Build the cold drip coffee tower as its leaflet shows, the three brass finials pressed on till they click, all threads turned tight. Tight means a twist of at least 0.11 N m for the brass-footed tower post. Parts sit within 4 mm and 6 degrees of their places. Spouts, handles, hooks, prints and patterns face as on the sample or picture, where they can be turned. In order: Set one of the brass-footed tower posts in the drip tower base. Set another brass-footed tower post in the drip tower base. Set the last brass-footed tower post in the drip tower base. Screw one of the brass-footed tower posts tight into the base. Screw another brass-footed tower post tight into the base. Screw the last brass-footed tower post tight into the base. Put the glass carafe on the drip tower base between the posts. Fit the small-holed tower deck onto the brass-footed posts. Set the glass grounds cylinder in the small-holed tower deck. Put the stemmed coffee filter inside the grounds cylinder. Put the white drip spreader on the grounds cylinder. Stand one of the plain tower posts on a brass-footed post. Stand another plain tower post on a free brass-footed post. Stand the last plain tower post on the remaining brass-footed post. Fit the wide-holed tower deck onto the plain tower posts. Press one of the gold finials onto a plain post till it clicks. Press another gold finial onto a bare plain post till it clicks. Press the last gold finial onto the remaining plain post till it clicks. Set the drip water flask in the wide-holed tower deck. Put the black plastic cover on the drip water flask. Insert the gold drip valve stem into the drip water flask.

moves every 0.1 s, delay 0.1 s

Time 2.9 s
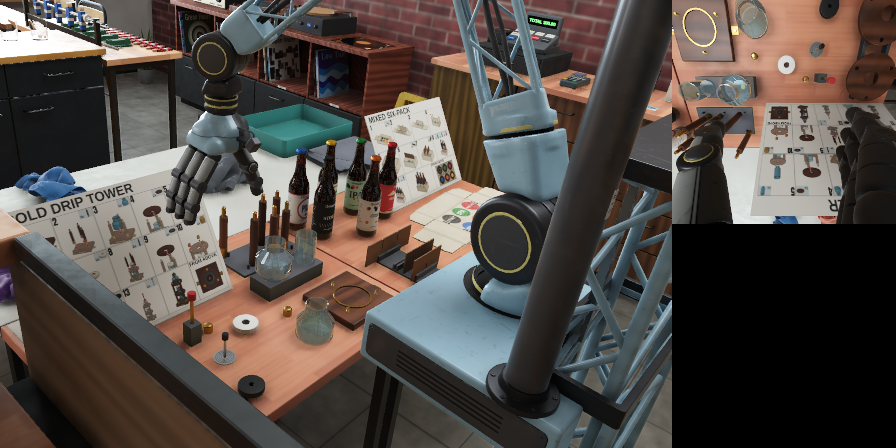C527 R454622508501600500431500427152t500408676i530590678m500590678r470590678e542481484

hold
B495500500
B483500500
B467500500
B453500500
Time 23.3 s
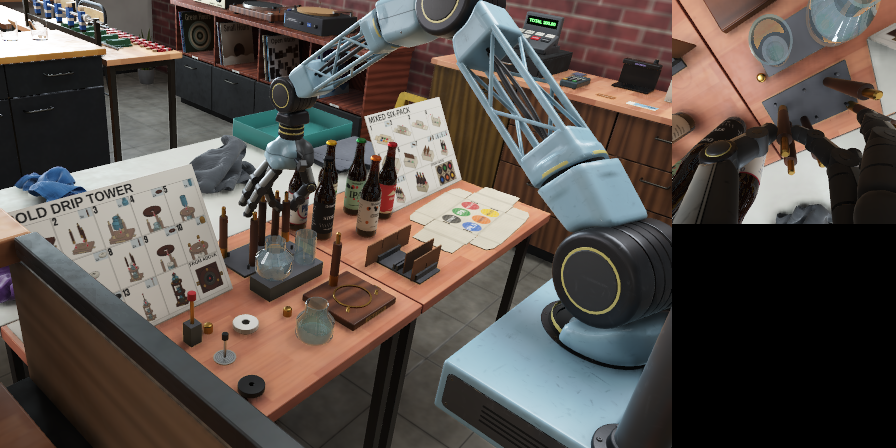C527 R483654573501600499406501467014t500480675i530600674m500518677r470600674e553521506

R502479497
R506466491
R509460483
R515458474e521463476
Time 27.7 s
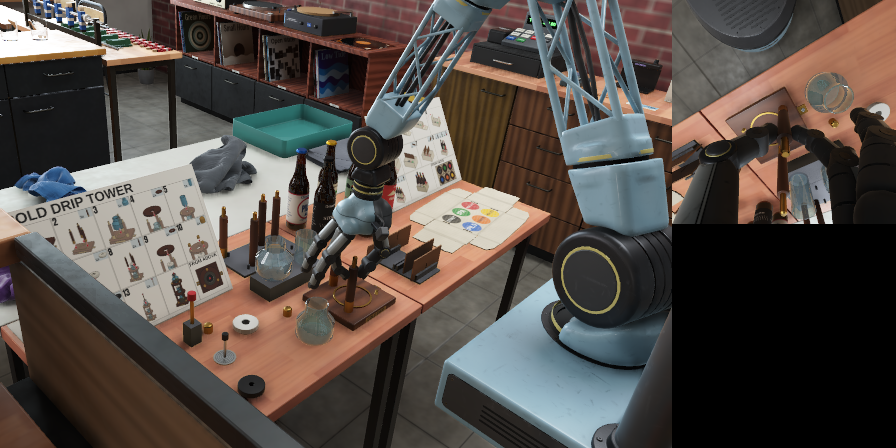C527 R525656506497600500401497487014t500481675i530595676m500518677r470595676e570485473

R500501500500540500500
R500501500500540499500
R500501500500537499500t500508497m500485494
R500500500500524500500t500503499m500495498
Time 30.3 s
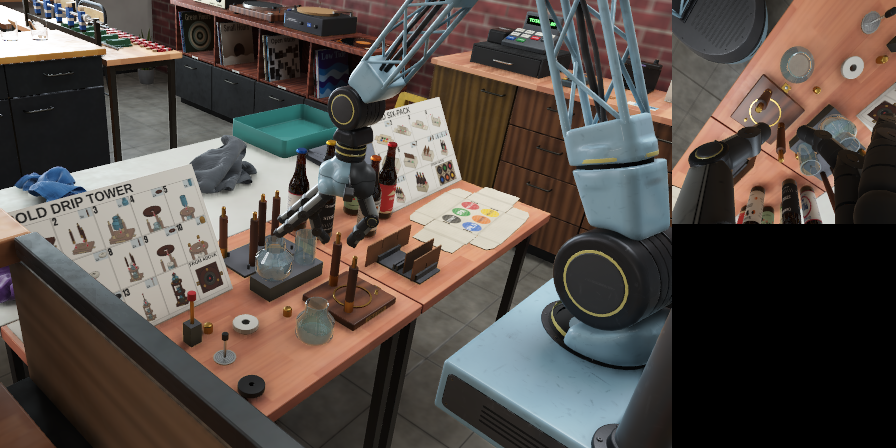C527 R512640515499600500400499497034t500470675i530623659m500528678r470623659e570483467

R476498516500480500500
R476498517500480500500
R476499518501481500500
R476499517501481500500
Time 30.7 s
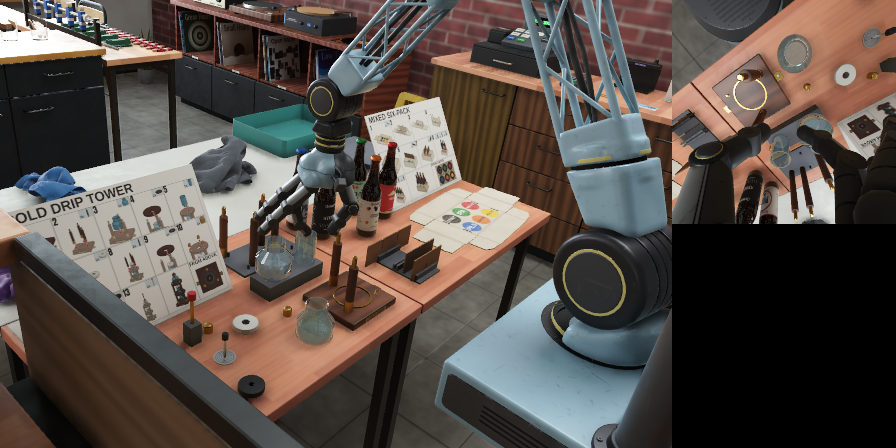C527 R501639522499600499406499465035t500470675i530624657m500528678r470624657e567487474

R476499516500481500500
R476499516500481500500
R476499517500481500500
R476500517500480501500
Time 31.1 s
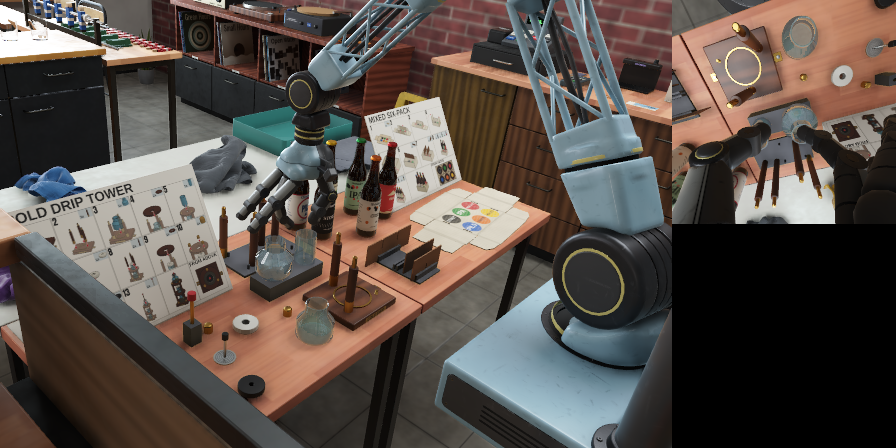C527 R491639528500600499419499441035t500470675i530625657m500528678r470625657e563493481

R476500518500480501500
R476499517501481500500
R476499516501481500500
R476499516500481500500
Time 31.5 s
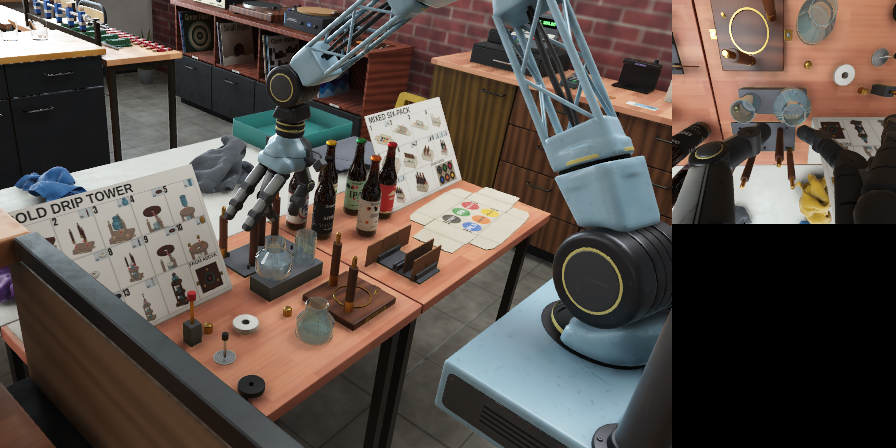C527 R480638535500600499439499420035t500470675i530625657m500528678r470625657e560500488

R477500518500481500500
R476500517501481501500
R476500516501480501500
R476499516501480500500
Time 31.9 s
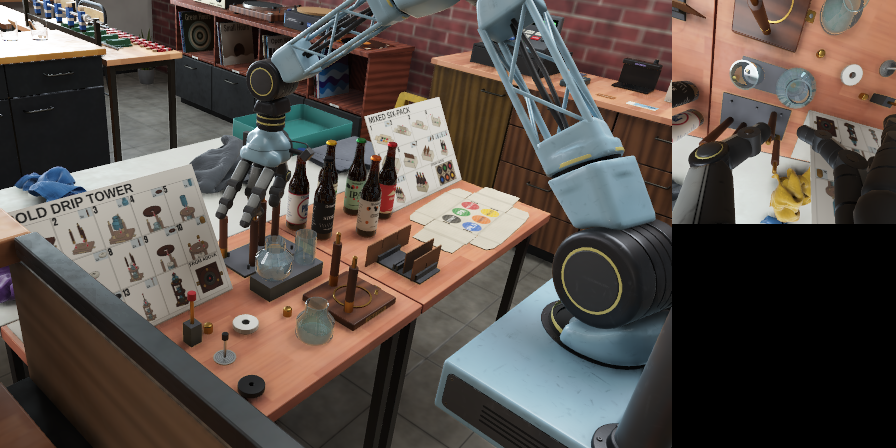C527 R470638542500600499464499407035t500470675i530625657m500528678r470625657e556507495

R476500518500481500500
R475500517500481500500
R477500517501481501500
R477501516501481501500
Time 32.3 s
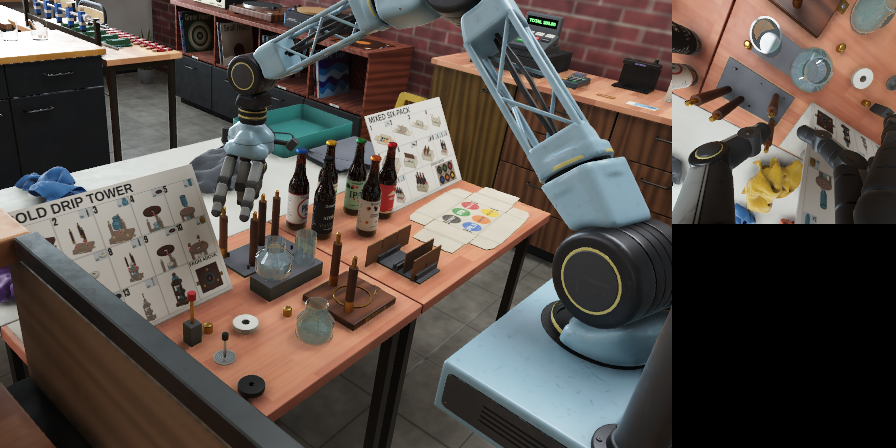C527 R460638549501600499492499400035t500470675i530625657m500528678r470625657e551517501

R478501515501481500500
R480501513500481500500
R483501512501480500500
R486502510501480501500
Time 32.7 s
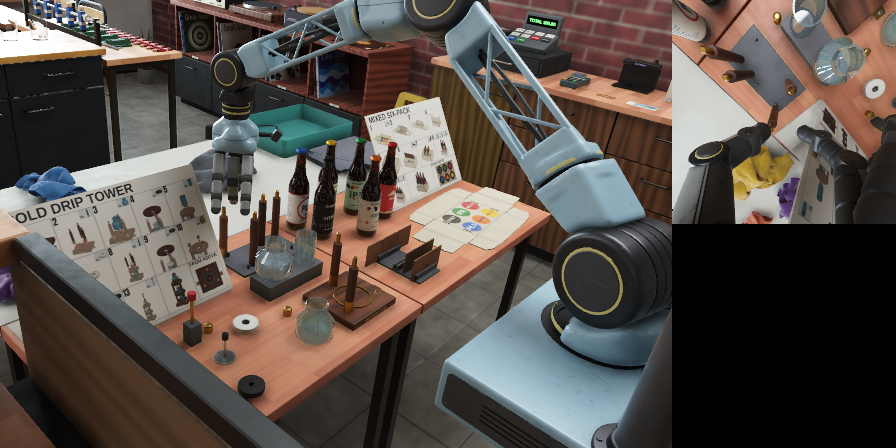C527 R452639554501600499516499401035t500470675i530625657m500528678r470625657e546526505

R488504508501482501500
R492509505500487500500
R495512503500492500500
R498509501
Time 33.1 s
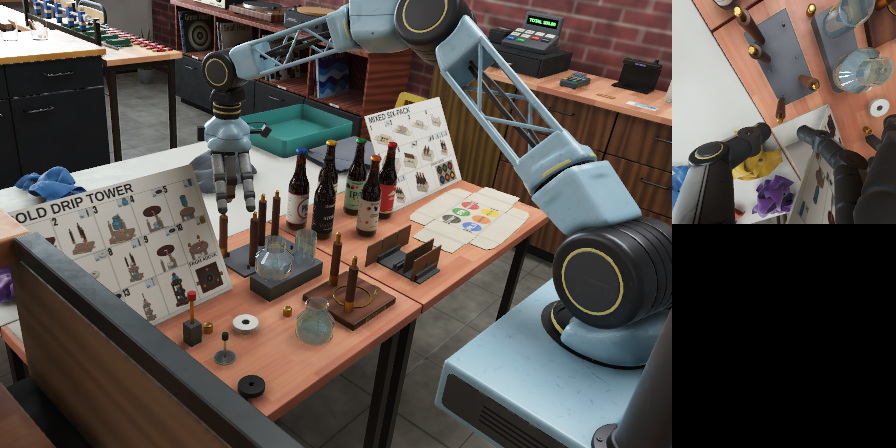C527 R448641556501600499538499408035t500470675i530625657m500528678r470625657e544532508

R500503500501499501500
hold
R500500500500500500500
hold
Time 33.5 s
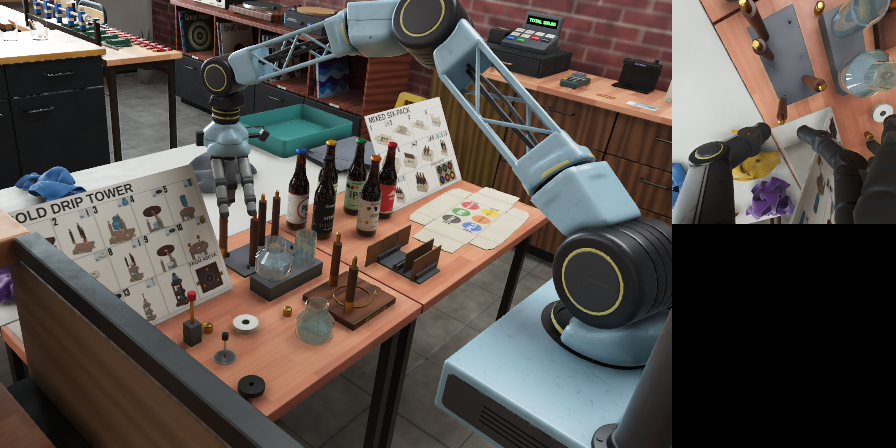C527 R448643556500600500540500408035t500470675i530625657m500528678r470625657e544532508

hold
R501505500
R501512501
R501520502
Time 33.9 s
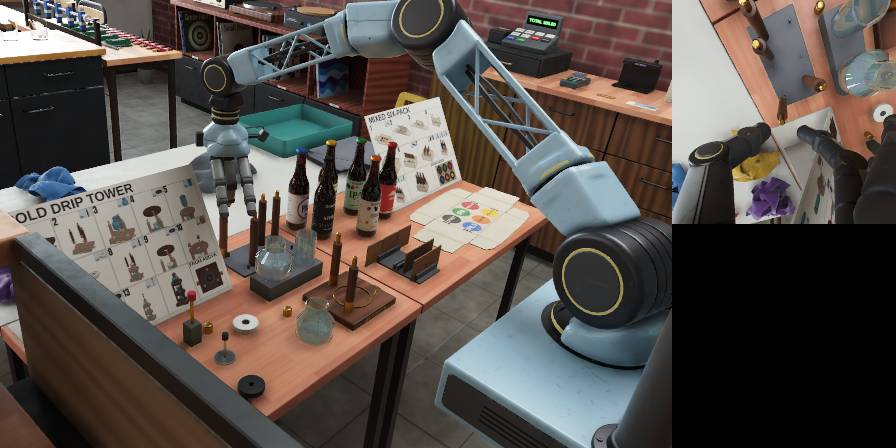C527 R448644557500600500540500408035t500470675i530625657m500528678r470625657e544533509

R500523502
R500525501
R500525501t500501500m500499500
R500521500t500504500m500495500
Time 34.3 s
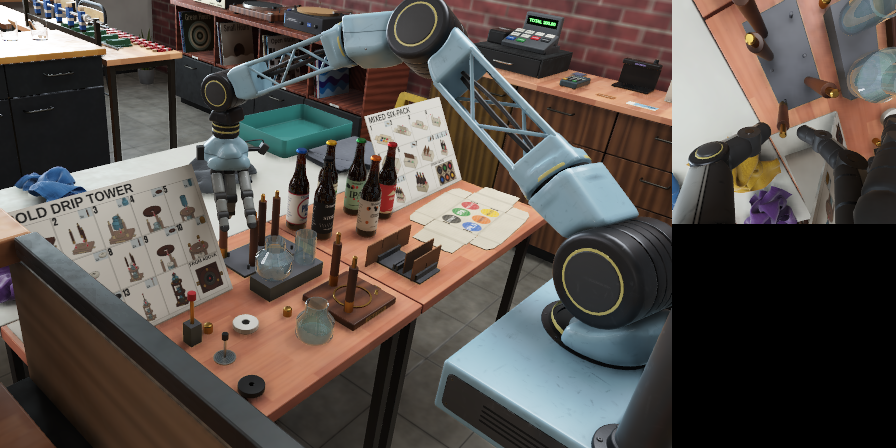C527 R448654557500600500540499408035t500470675i530625657m500528678r470625657e542538511

R500517500
R501509500t500504500m500495500
R501503500t500504500m500495500
Rm500495500
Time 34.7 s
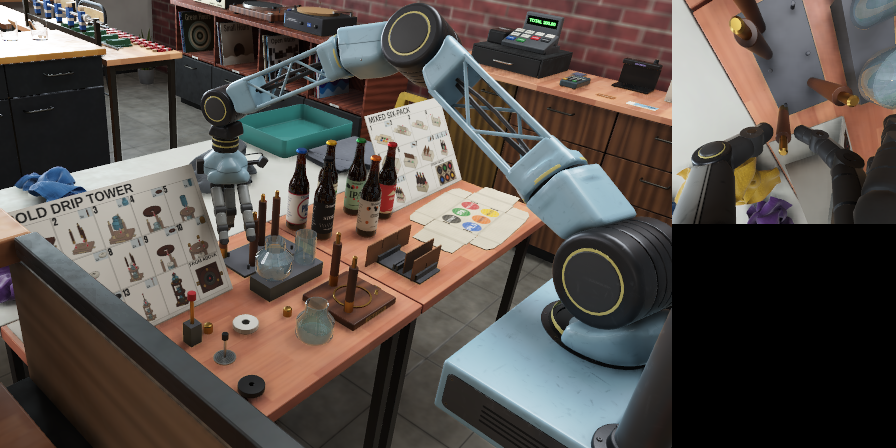C527 R448660557500600500540500408025t500474675i530625657m500523678r470625657e541540511

Rt500504500m500495500
Rm500495500
Rt500504500m500495500
Rt500501500m500496499
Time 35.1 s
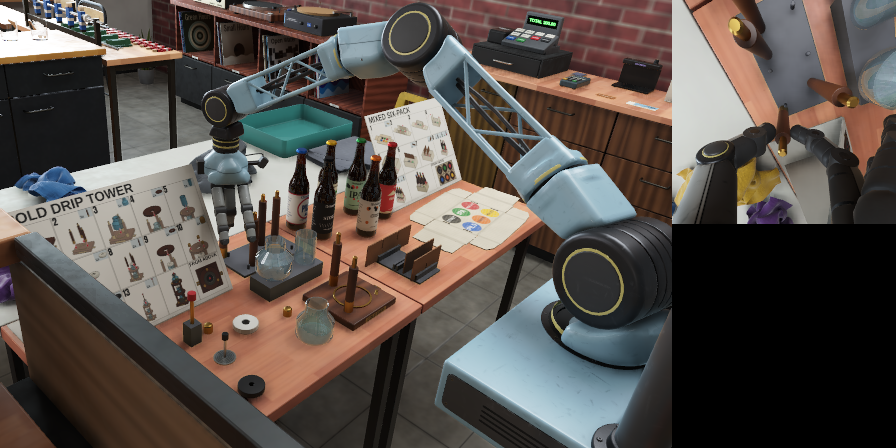C527 R448660557500600500540500408017t500478676i530625657m500518679r470625657e541540511

Rt500506498i500495505m500489495r500495504
Rt500511496i500493506m500482492r500493506
Rt500512495i500493506m500481491r500492506
R500496500t500513495i500492506m500481492r500492506
R500492500i500492506r500492506
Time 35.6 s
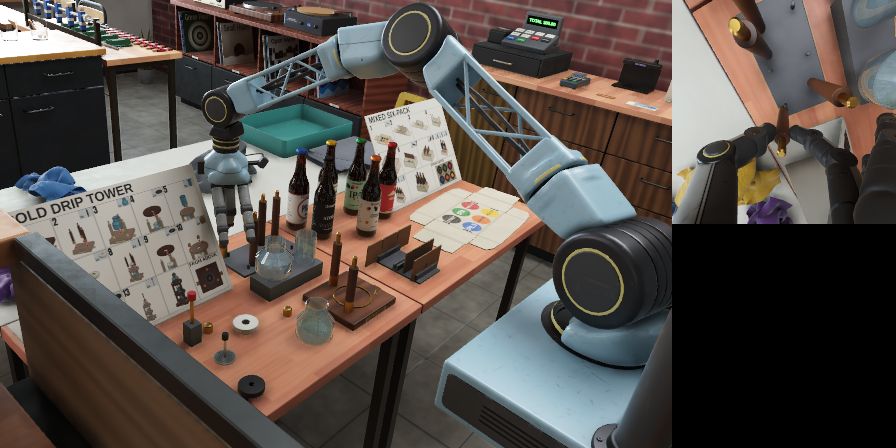C527 R448660557500600500540500408014t500479675i530618663m500516677r470617663e541540511

R500485500i500492506r500492505
R500482500i500492505r500492505
R500487500i500492505r500492505
R500495500i500493504r500492505
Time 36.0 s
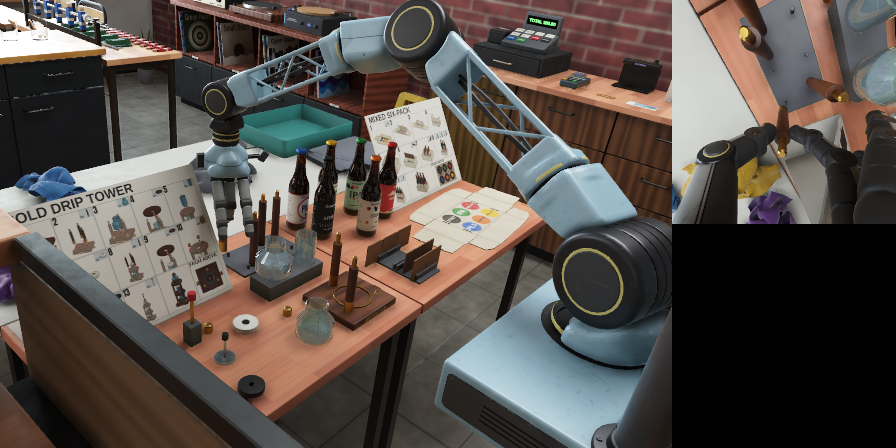C527 R448654557500600500540500408014t500479675i530608670m500516677r470608669e542537510

R500500500i500493504r500492505
Rr500491504
R500498500
R500490500500501500500i500497501r500496502
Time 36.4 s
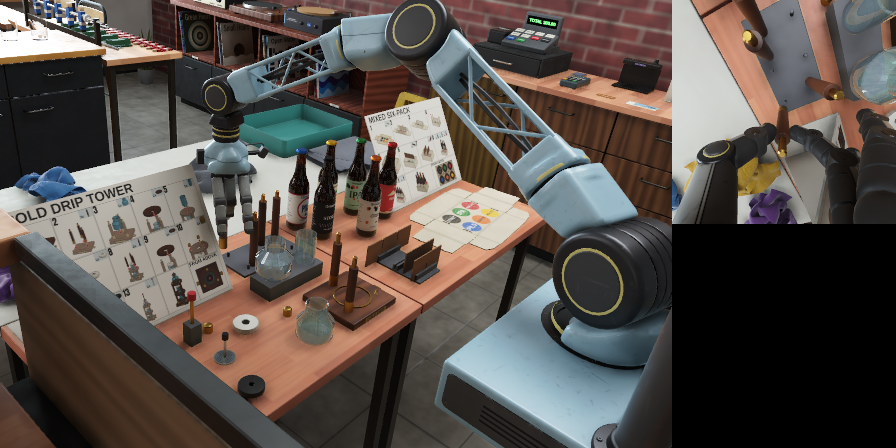C527 R448653557500600500540500408014t500479675i530600674m500516677r470596675e542537510

R500479500500502500500
R500463500500503500500i500497501
R500452500500503500500i500496501
R501446499500504500500
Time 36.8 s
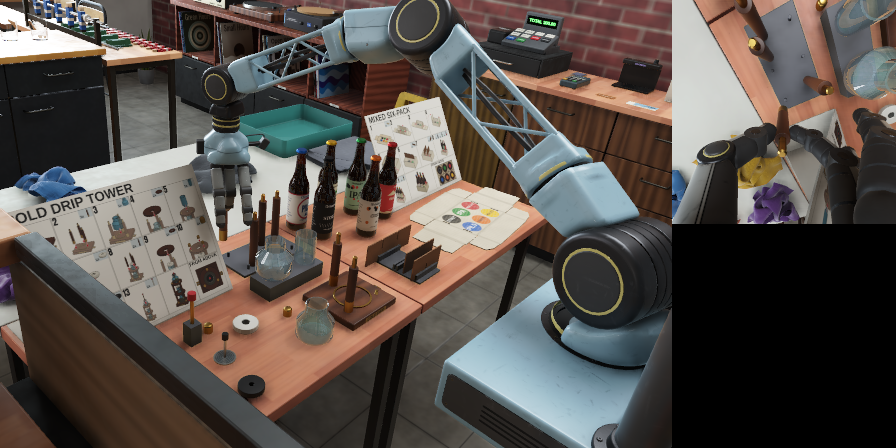C527 R448643558500600500537500407014t500479675i530597675m500516677r470595676e544531508

R503443498500504500500
R507442497499504500500
R512443496499503499500
R519447494500503499500
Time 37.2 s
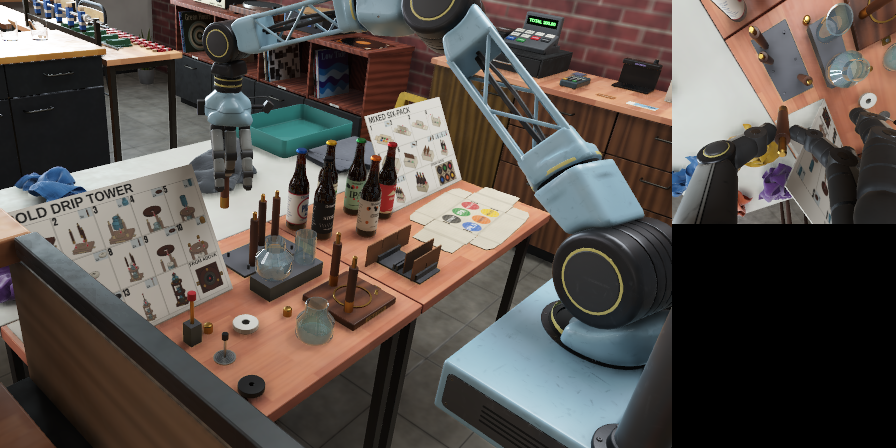C527 R450620557500600500532500405014t500479675i530594676m500516677r470595676e549520502

R525453490500504500500
R534465487500504500500
R540478485499504499500e536468487
R547491483499504499500e539468486
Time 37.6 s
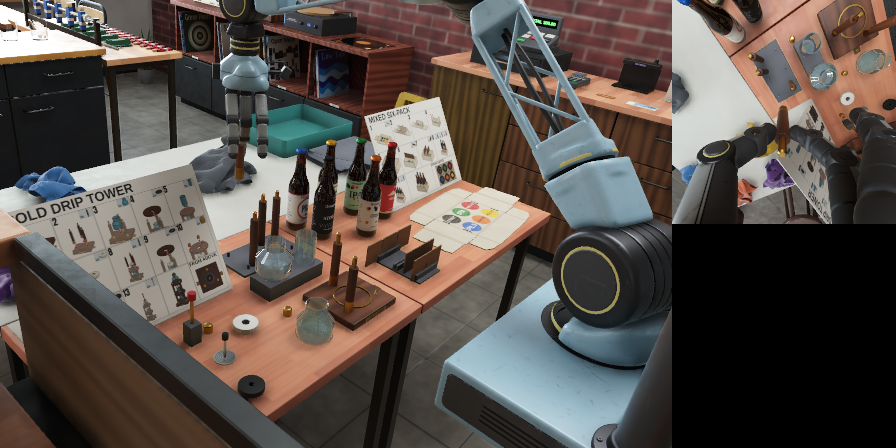C527 R461602553500600500527500404014t500479675i530594676m500516677r470595676e561505496

R552500482499504499500e540468482
R554506480499503500500e538469478
R554510479499503500500e535473477
R554513480499504499500e532476477
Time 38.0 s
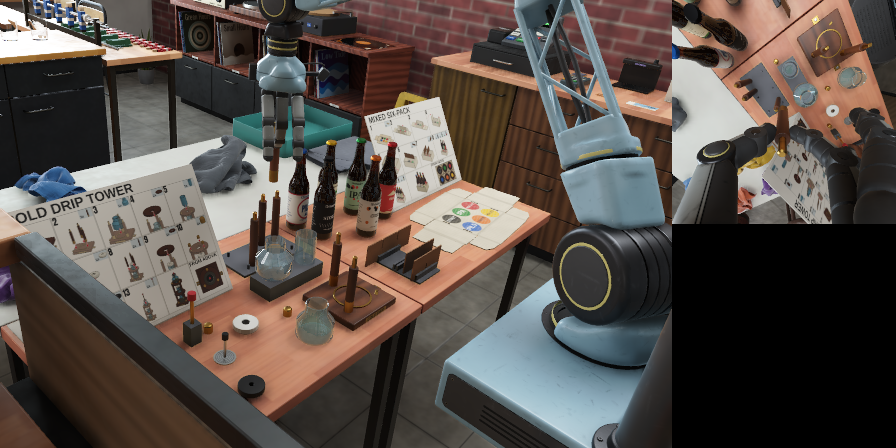C527 R483603546500600500522500402014t500479675i530594676m500516677r470595676e577492488

R553515480499504499500
R552517481499504499500
R552519482500504500500
R551521482500504500500
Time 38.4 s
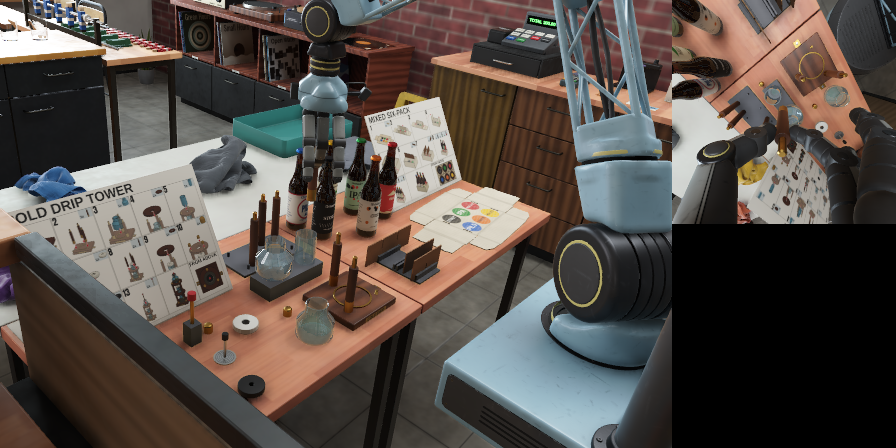C527 R507611537500600500515500401014t500479675i530594676m500516677r470595676e589484479

R550523481499503499500
R548527482499503499500
R546531484499504499500
R542536485500504500500
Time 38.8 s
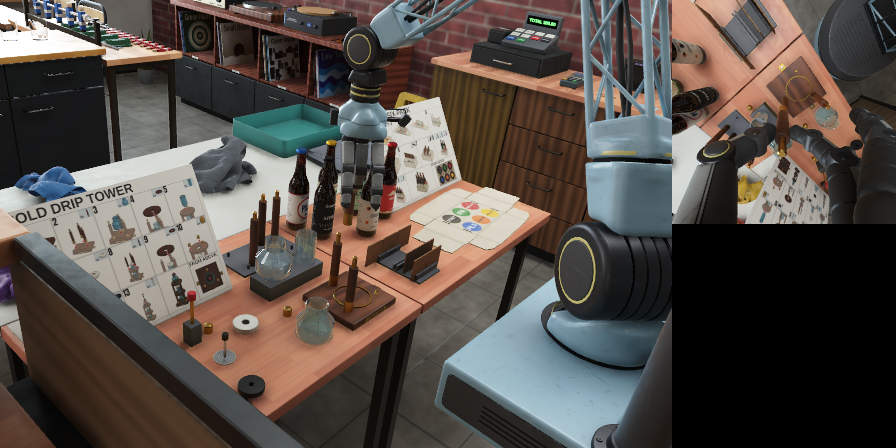C527 R525620531500600500511500401014t500479675i530594676m500516677r470595676e596480473

R536542487500504500500
R528546490500504499500
R519546493500503499500
R510538496500503500500
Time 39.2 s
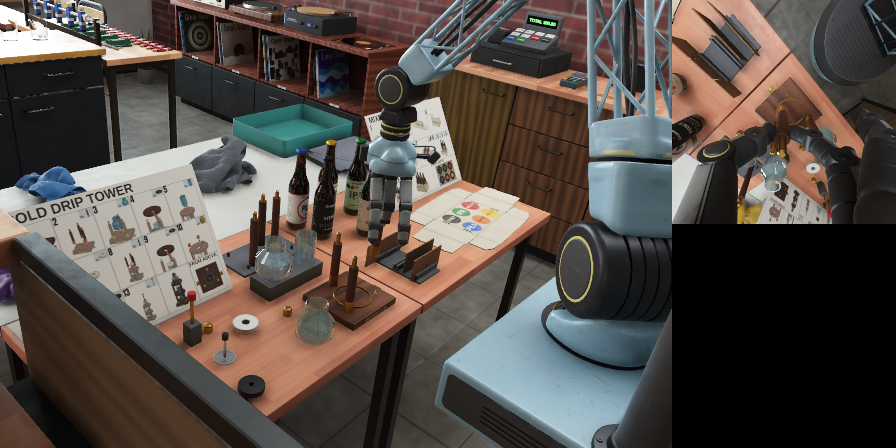C527 R539638527500600500505500400014t500479675i530594676m500516677r470595676e597483478

R505528497500503500500
R501514499500502500500
R500505500
hold
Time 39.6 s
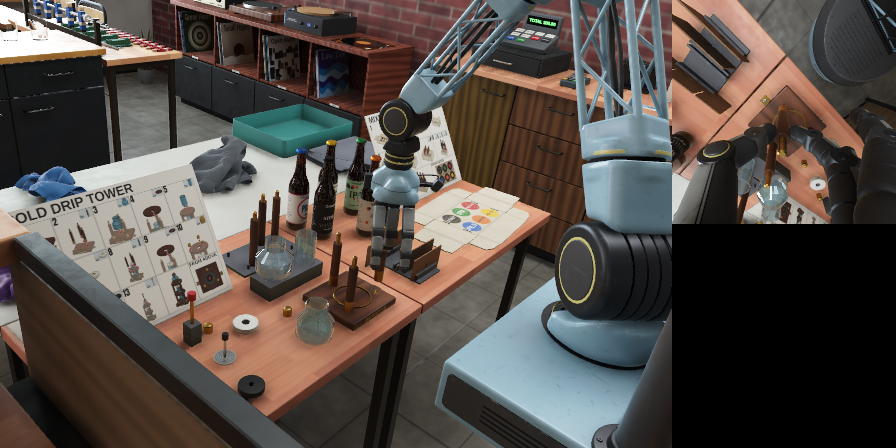C527 R541648526500600499502499400014t500479675i530594676m500516677r470595676e595486483

hold
R500505500
R499510499
R499514499
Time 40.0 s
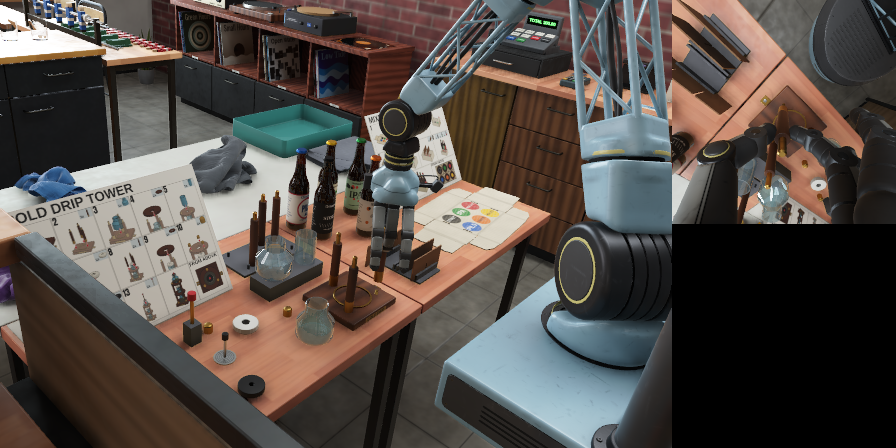C527 R541650526500600499502499400014t500479675i530594676m500516677r470595676e594486484

R499513500
R501510500500500499500
R501507500
R500506500
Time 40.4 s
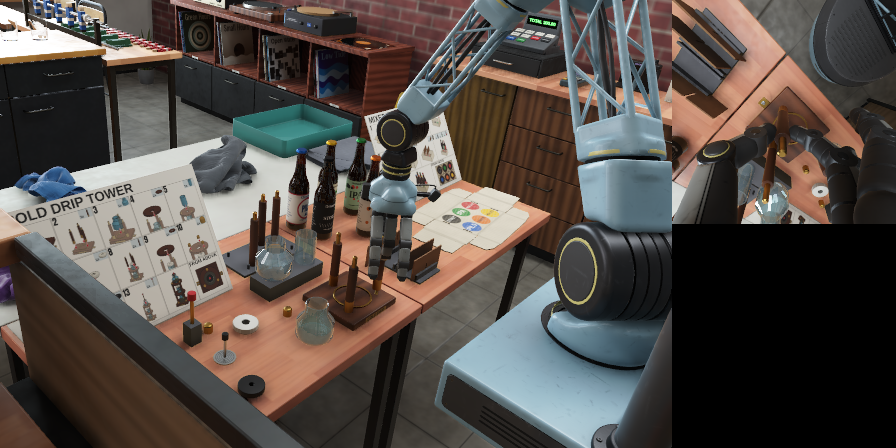C527 R541654526501600499502499400014t500479675i530594676m500516677r470595676e592489487

R500506500
hold
hold
hold
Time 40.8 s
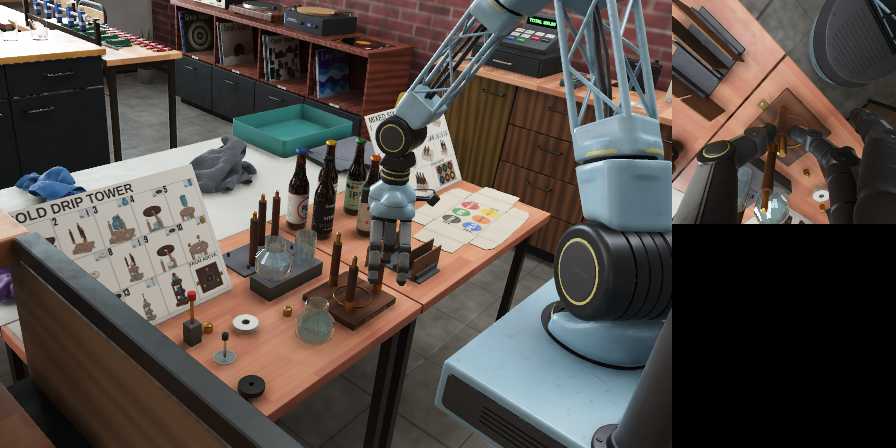C527 R541656526501600499502499400014t500479675i530594676m500516678r470595676e591490488

hold
R499501500
R499503500t500510497m500486495
R499502500t500503499m500495498
R499501500t500499500m500501500
hold
Rt500499500
Rt500499500m500501500
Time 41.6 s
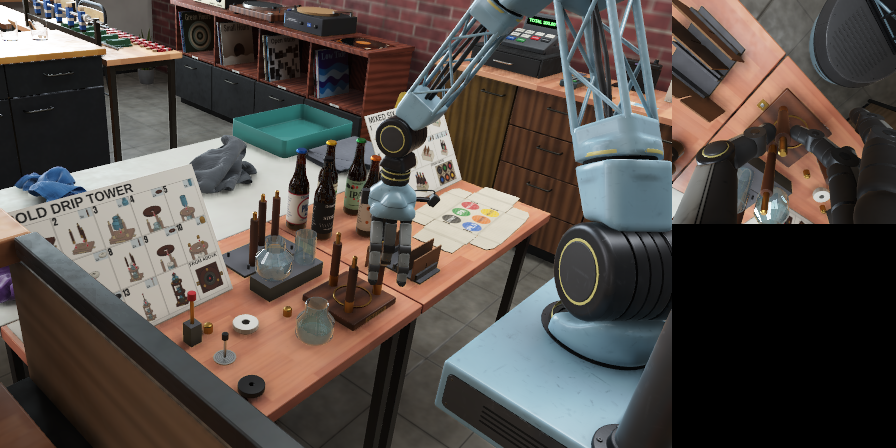C527 R541656526501600499502499400018t500477675i530594676m500518678r470595676e591490489

Rt500496500i500502499m500503500r500502499
Rt500493500i500511495m500508500r500511494
Ri500520489m500507500r500517491
Rt500497500r500519488
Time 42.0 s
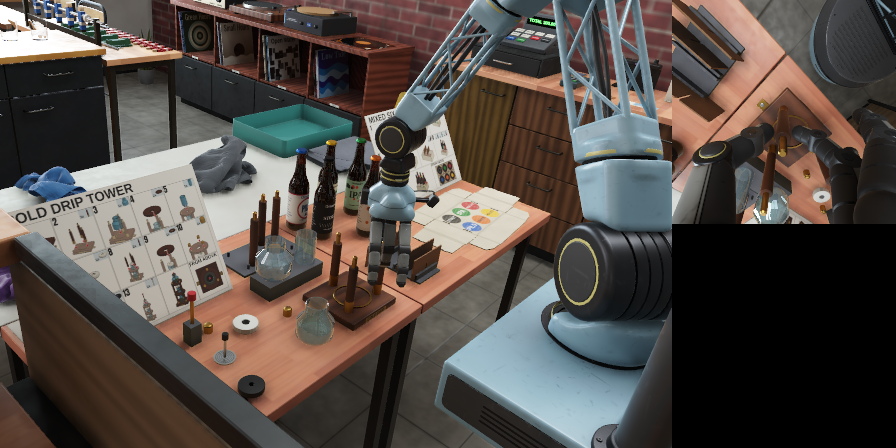C527 R541656526501600499502499400031t500471675i530608669m500525678r470608670e590490489

R500498500i500515490r500516489
R500491500i500511492r500513490
R500483500i500509493r500509493
R500475500i500506495
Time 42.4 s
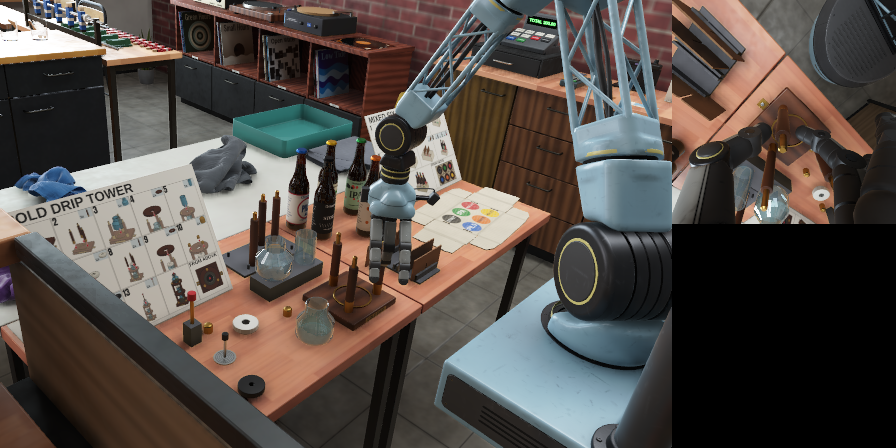C527 R541653526501600499502499400032t500471675i530621660m500526678r470623659e592488486

R500472500i500504497r500502498
R500473500
R500479499
R500488500r500503498
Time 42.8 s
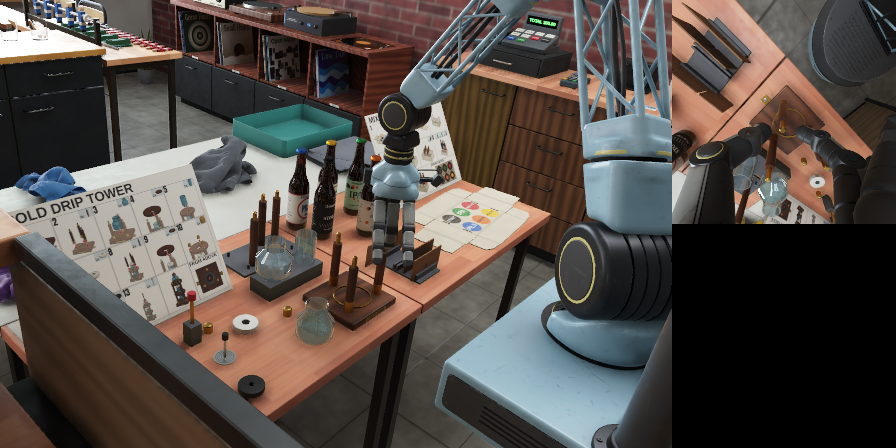C527 R541642526501600500502499400032t500471675i530625657m500526678r470622659e596483479

hold
Rr500502498
R500500500
Rt500500501
Rt500492504i500495504m500509503r500495504
Rt500471507i500486510m500530506r500484512
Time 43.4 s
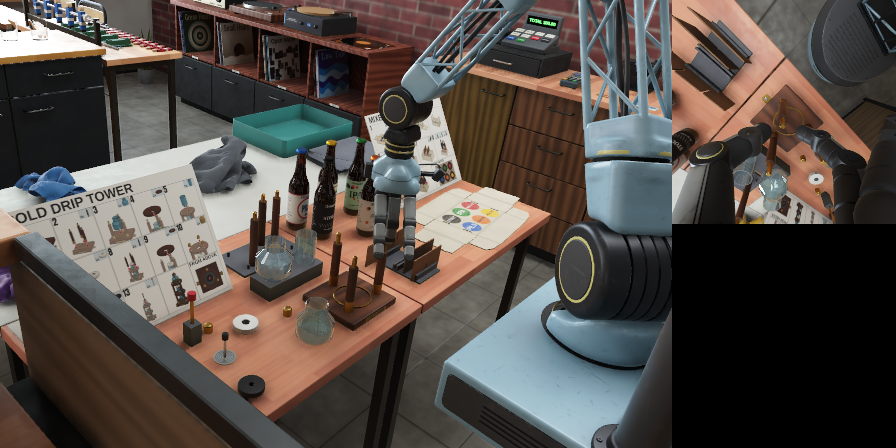C527 R541641526501600499502499400033t500471676i530624657m500526678r470625657e596483478

Rt500451504i500479515m500545504r500474518
Rt500446497i500473516m500553497r500472517
Rt500463494i500479511
Rt500480495m500520495r500489505
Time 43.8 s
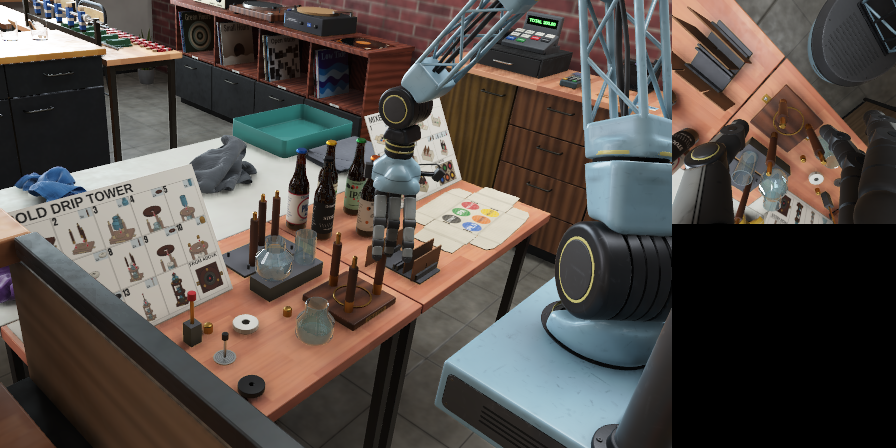C527 R541641526501600499502499400143t500417679i530596676m500584681r470595677e596483478

Rt500489496i500495502
hold
R500499500t500498498i500497500m500499499r500497500
R500494501501500501500t500504499i500494500m500496499r500494500
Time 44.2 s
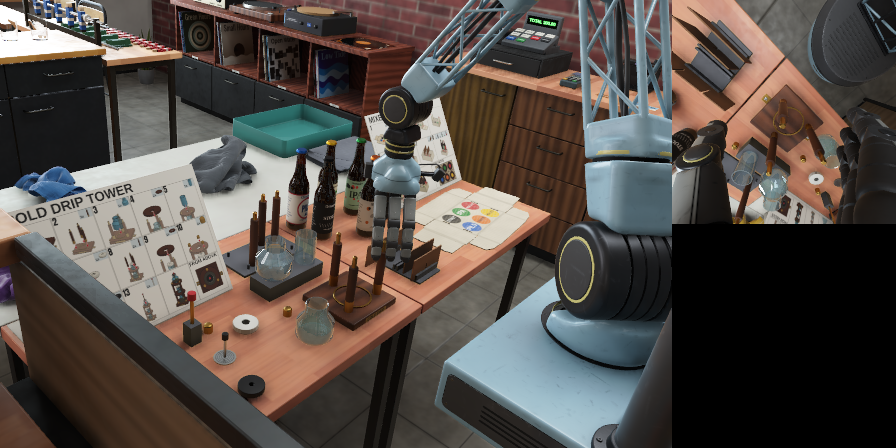C527 R541641526501600499502499400152t500408676i530591678m500590679r470591678e596483478

R500490501501497501500t500508500i500491500m500492500r500492500
R500492501500482500500t500510500i500490500m500491500r500491500
R501497501500465500500t500510500i500490500m500490500r500490500
R500500501500455500500t500509500i500490500m500490500r500490500
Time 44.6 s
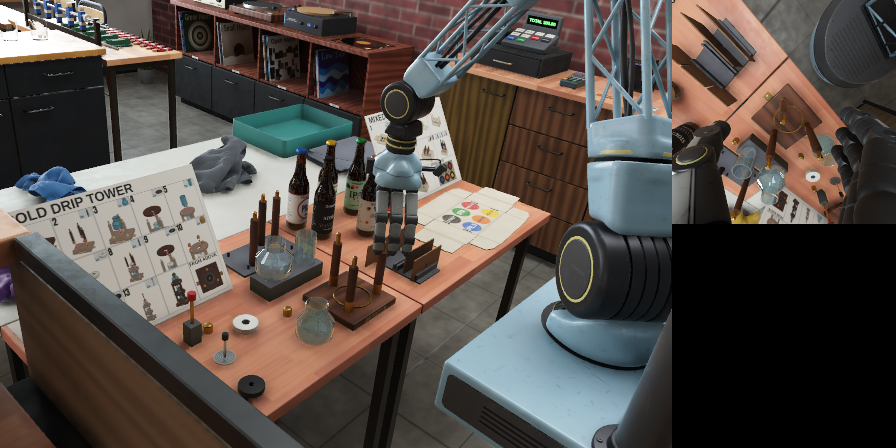C527 R541638526501600500519500402139t500417676i530579678m500580678r470580679e600482478

R501500500500456500500t500507500i500490500m500490500r500490500
R500500500500472500500t500506500i500489500m500489500r500490500
R500500500500489500500t500506500i500489500m500489500r500489500
Rt500507500i500489500m500489500r500489500
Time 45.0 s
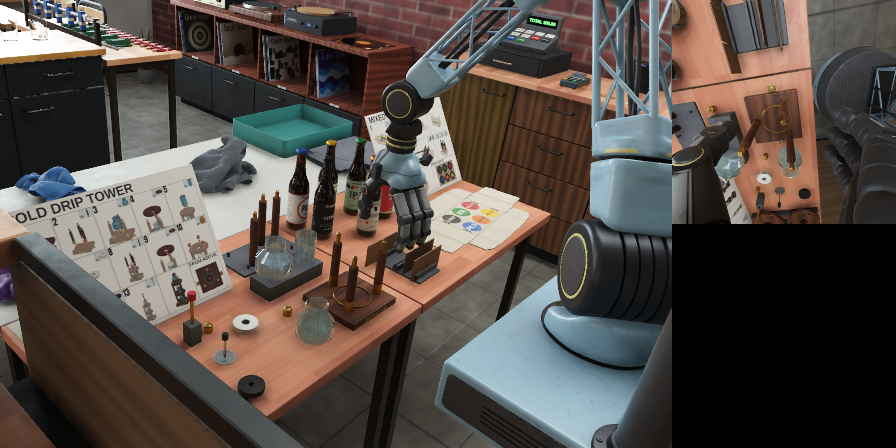C527 R541639526500600500564500423118t500426676i530566678m500567678r470567679e604484481

Rt500508500i500489500m500489500r500489500
Rt500509499i500489500m500489500r500489500
Rt500509500i500488500m500489500r500489500
Rt500510500i500488500m500489500r500489500
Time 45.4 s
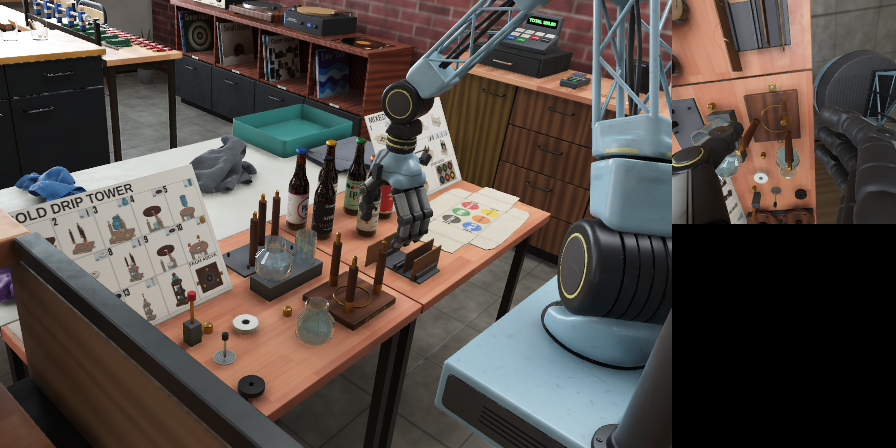C527 R541638526500600500564500423093t500436676i530551678m500552678r470552678e604484481

Rt500510500i500488500m500488500r500489500
Rt500510500i500489500m500488500r500489500
Rt500510500i500489500m500488500r500488500
Rt500510500i500489500m500488500r500488500
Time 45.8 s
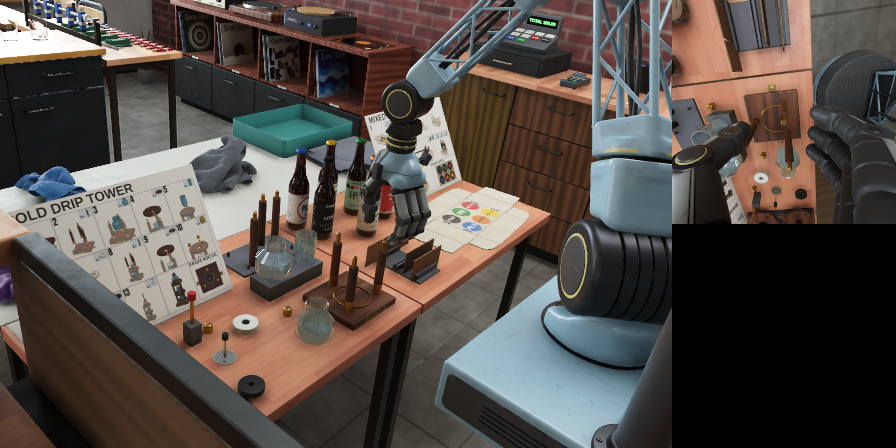C527 R541638526500600500564500423071t500445676i530539678m500540678r470541679e604484481

Rt500511500i500495500m500494500r500494500
Rt500511500i500496500m500495500r500495500
Rt500512500i500498500
Rt500512500
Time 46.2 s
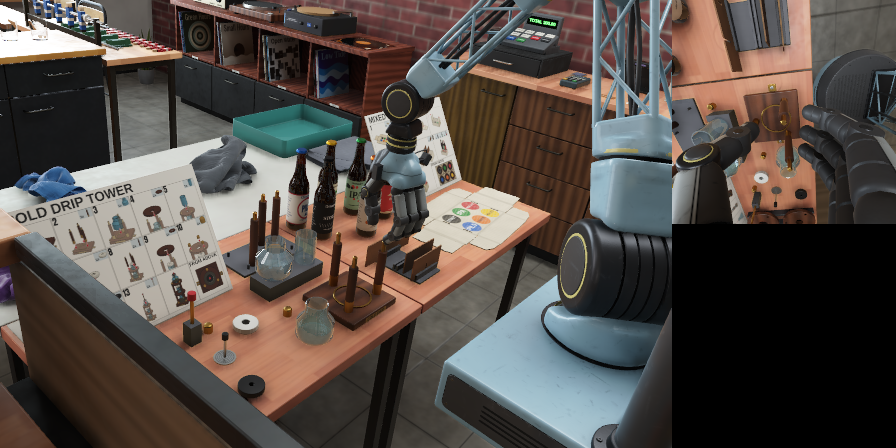C527 R541638526500600500564500423050t500457676i530531678m500531678r470532679e604484481

Rt500507498i500495499m500496499r500495499
Rt500502500i500499500m500500499r500499500
Rt500503500m500501500
hold
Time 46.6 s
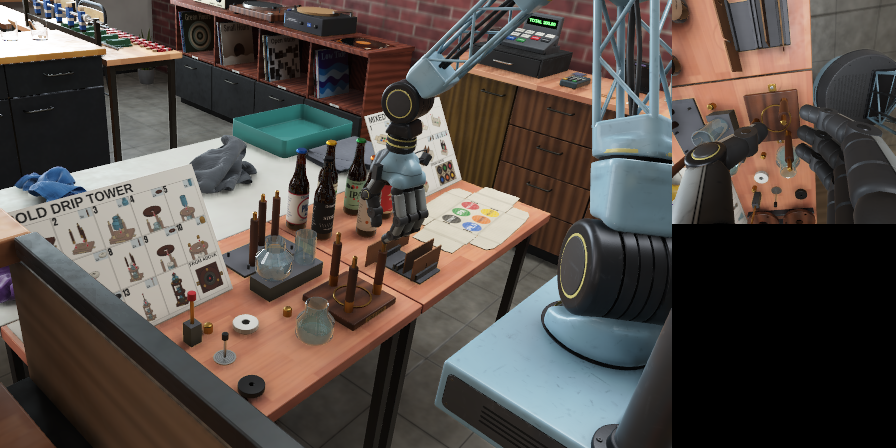C527 R541638526500600500564500423040t500466676i530529678m500529678r470529678e604484481

Ri500501500r500501500
hold
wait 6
R500507500
R500515500
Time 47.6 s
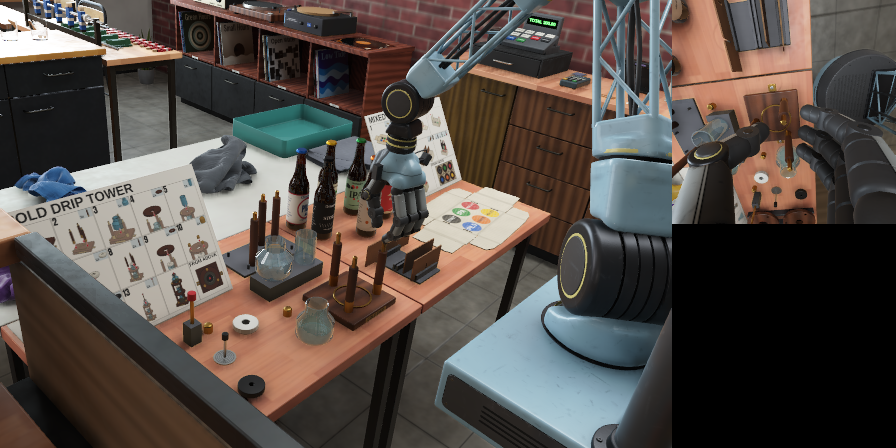C527 R541640526500600500564500423039t500468676i530529678m500530678r470530678e604484481

R500522500
R500525501
R500527500499500500500
R500527500t500502500i500498500m500498500r500497500
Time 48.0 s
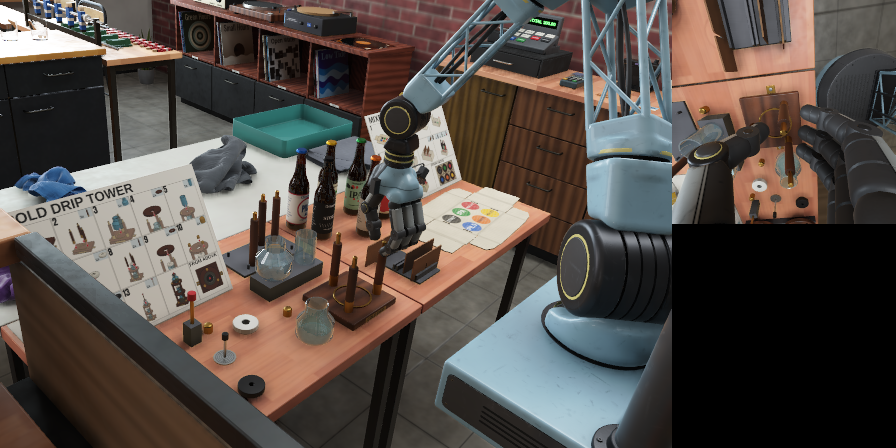C527 R541649526500600499564499423039t500468676i530529678m500530678r470530678e601489489

R500524500500500500500t500506500i500495500m500495500r500494500
R499519500t500509500i500492500m500491500r500491500
R500510500t500511500i500490500m500489500r500489500
Rt500506500i500495500m500495500r500494500
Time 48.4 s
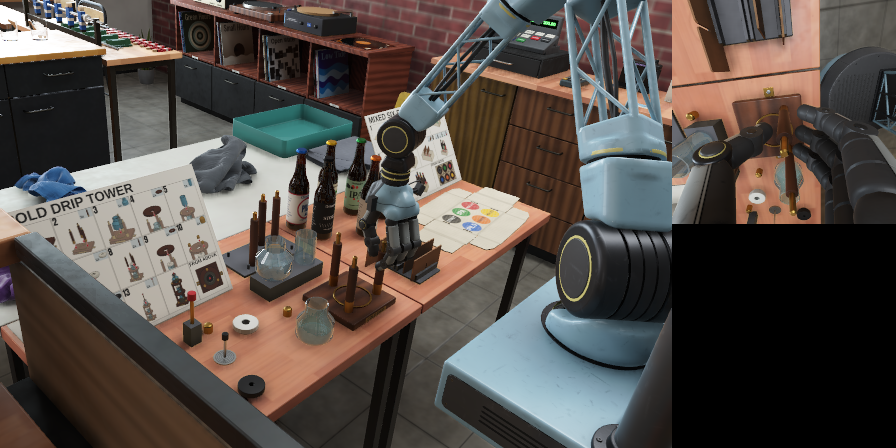C527 R541657526500600499564499423020t500477676i530521678m500521678r470520679e598493494

Rt500506500i500495500m500495500r500495500
Rt500503499i500499500m500498499r500498499
Rt500511495i500495498m500493497r500494497
R500500500500504500500t500519491i500491496m500489495r500491496
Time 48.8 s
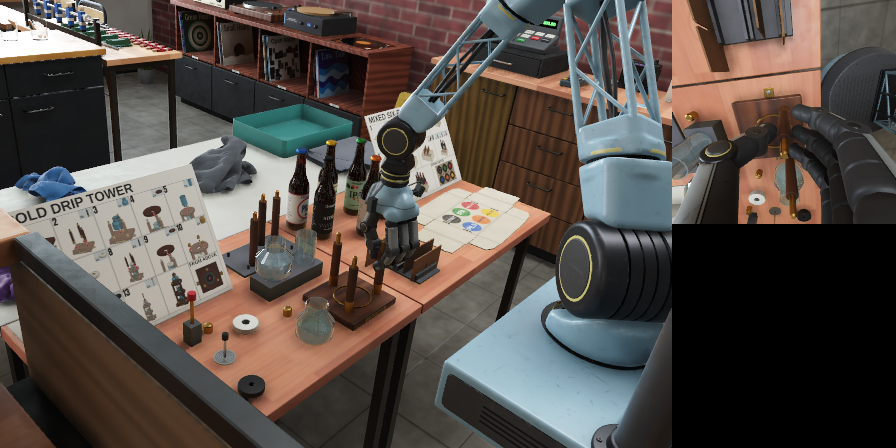C527 R541657526500600499564499423017t500480676i530518678m500520678r470516677e598493494

R500500500500522500500m500488496r500492497
R500499499500542500500t500518492i500494498m500487496r500494498
R500499498500553500500
R500499499500555500500i500498500m500485496r500497500
